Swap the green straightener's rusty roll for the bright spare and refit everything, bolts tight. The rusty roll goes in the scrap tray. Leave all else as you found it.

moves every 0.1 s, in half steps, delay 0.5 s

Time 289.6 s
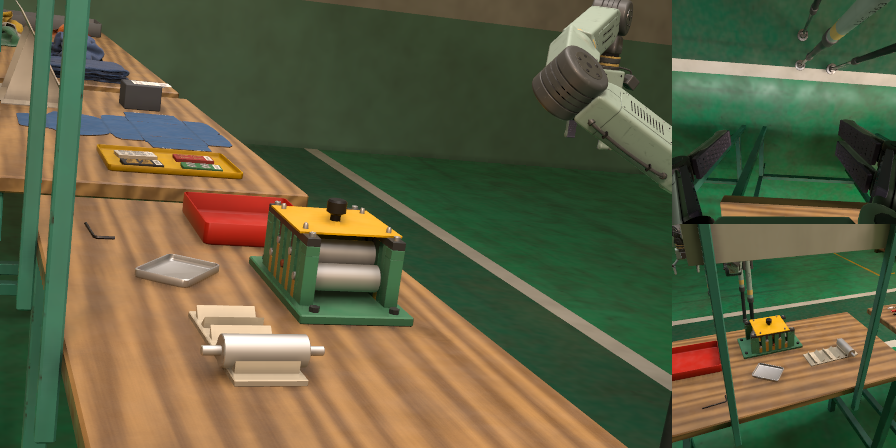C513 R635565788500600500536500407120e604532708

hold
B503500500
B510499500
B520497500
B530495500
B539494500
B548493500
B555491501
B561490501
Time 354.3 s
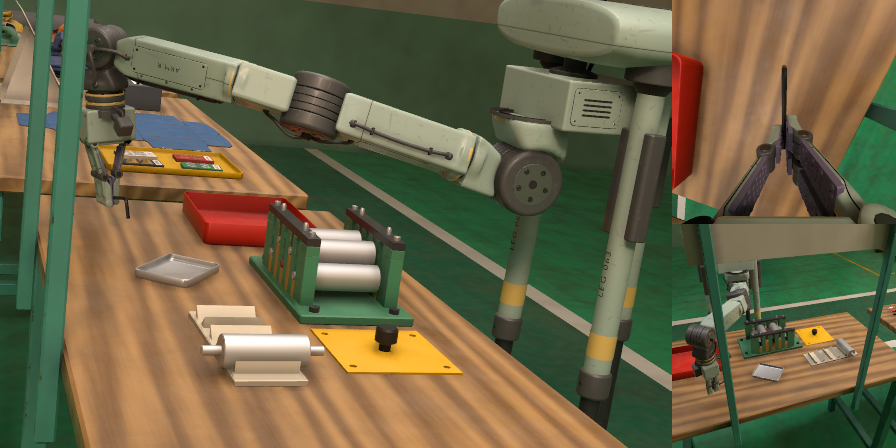C513 R422603710512599504418512443003e502551687

R506530501509498489500
R502520501505500491500
R499508502502500497510
R500500500500500500509
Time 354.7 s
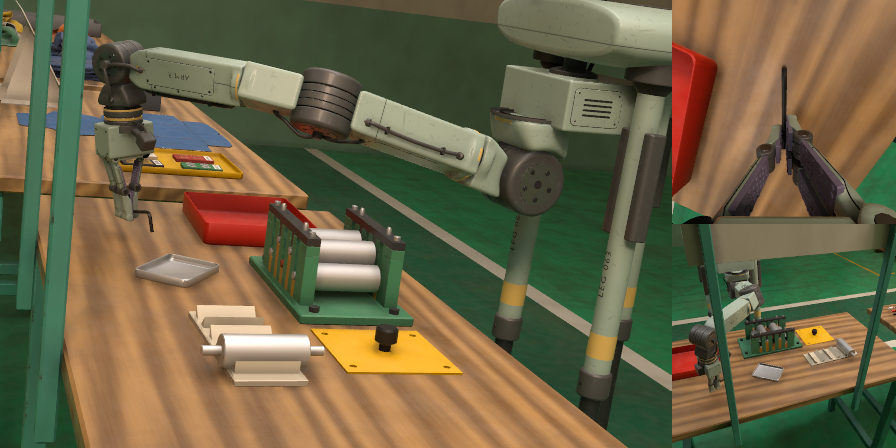C513 R430609711515599506425515436003e506550675

hold
hold
hold
hold
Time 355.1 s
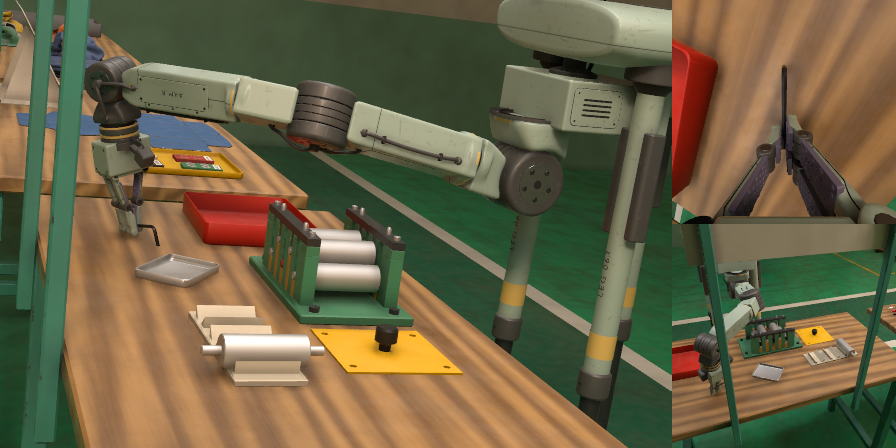C513 R431614711520597511426522436004e504554676

hold
hold
hold
hold
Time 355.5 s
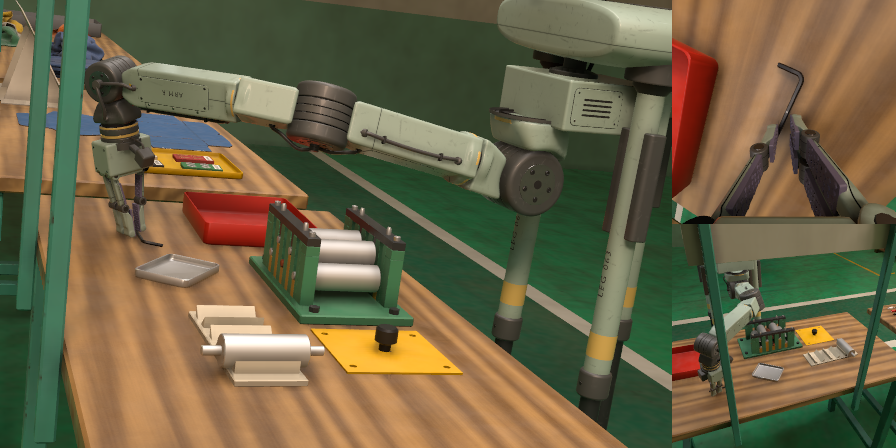C513 R431613711520597510426522436015e504554676

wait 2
R500484500
R500470500500508500500
R508466495499546502500
R515474490499586502500
R521476484499608502500
R525476482499612502500
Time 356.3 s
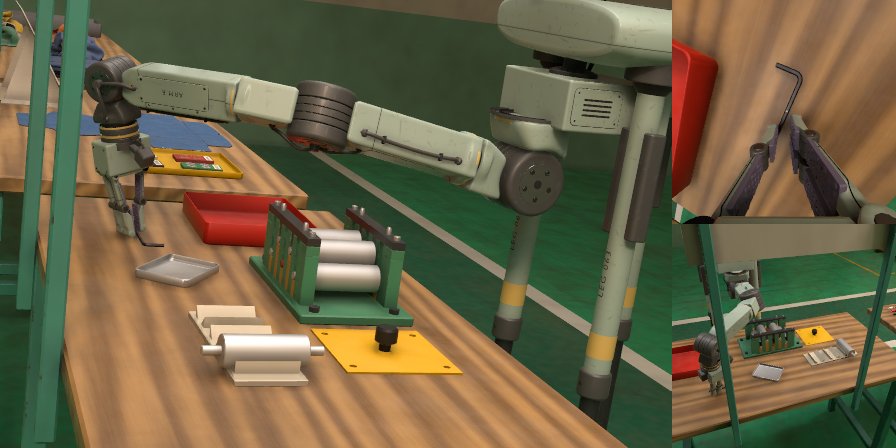C513 R431612711520597510426522436015e504554676

R536472475501614503500
R545472471503612502500
R547472468505612503500
R548472470505612503500
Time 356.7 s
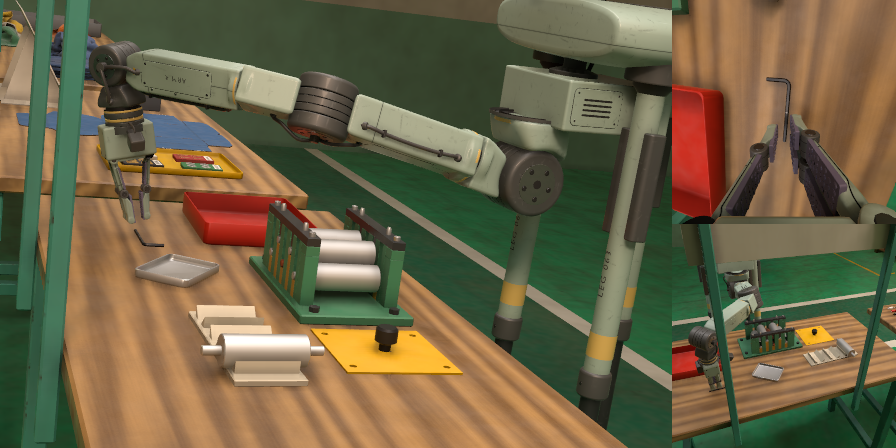C513 R433606709521598499404521481015e505550677

R550472471504612500500
R551472470504612500500
R550472471505610499500
R551472470507612497500
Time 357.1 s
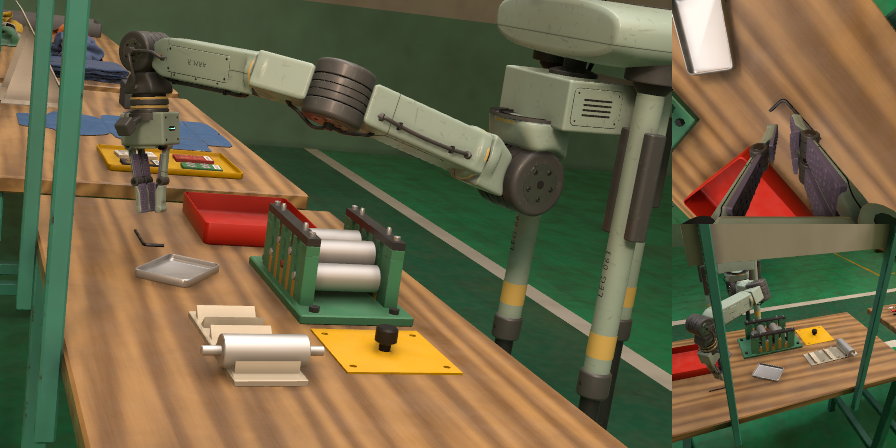C513 R442600704511598486421517559015e512543665

R550472471506612494500
R550474471504610493500
R551472472504614493500
R551472472504614493500
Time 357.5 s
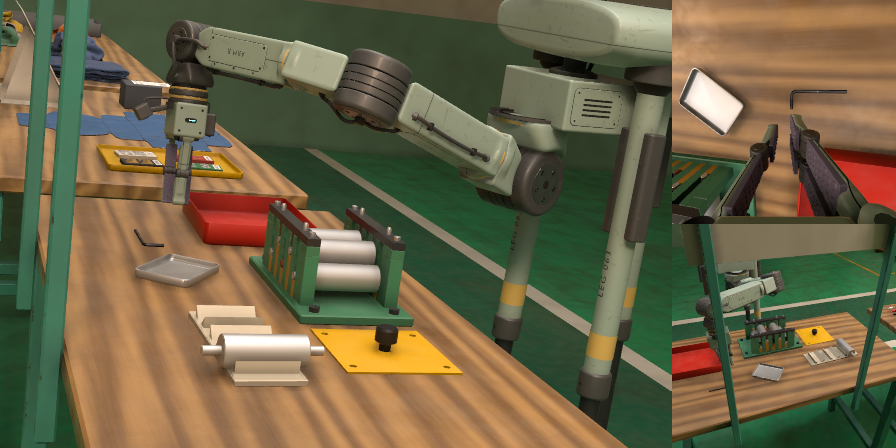C513 R453594697498599485489514598015e524539649

R551474472502610492500
R554476472502610492500
R555476470500614493500e543508470
R557480471498614492500e542498476
